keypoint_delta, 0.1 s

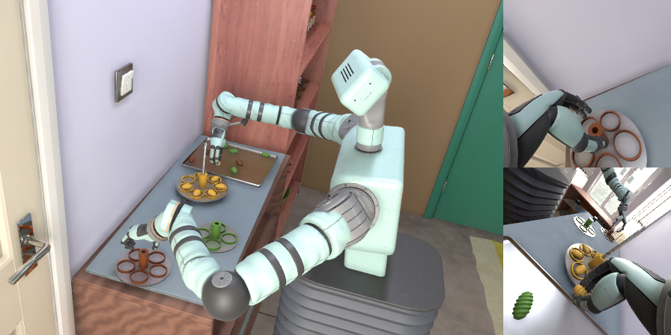R -18 875 1536, 4 100 -2, -28 0 -96, 16, tips 13 24 104, 17 53 105, 4 52 106. L -183 863 1024, 3 93 36, 100 0 -6, 45, tips 13 -10 104, 18 -68 106, 4 -68 105. Base. Camera 948, 6 50 86, 99 -12 0

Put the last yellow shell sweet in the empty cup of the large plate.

R464498463494500485499500515t501508498i500497499m500498499 L500500500504500500495500501t500500500i500499499m500500500 B500500500
